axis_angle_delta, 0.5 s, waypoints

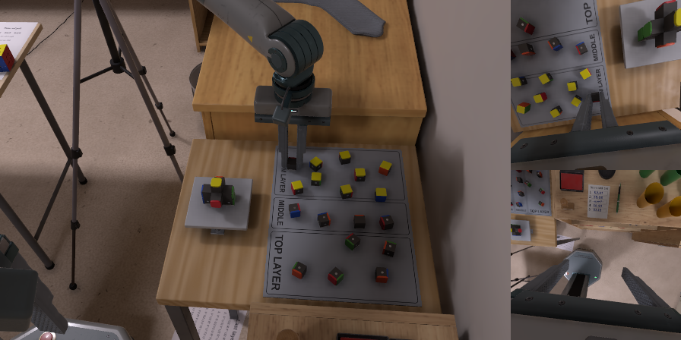R 422 -131 1196, 0 0 -100, 0 -100 0, 128. L 578 422 880, 0 0 -100, -100 -5 0, 17. Base. Camera 648 -197 1603, -14 62 -77, 98 17 -5

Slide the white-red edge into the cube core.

right position: 0.0 0.0 0.0; rotation: 0.69 -0.73 0.03 0.1
left position: -1.0 -1.4 4.3; rotation: 0.00 -0.02 -1.00 15.4; gripper: 0.9
base: 0.0 0.0 0.0
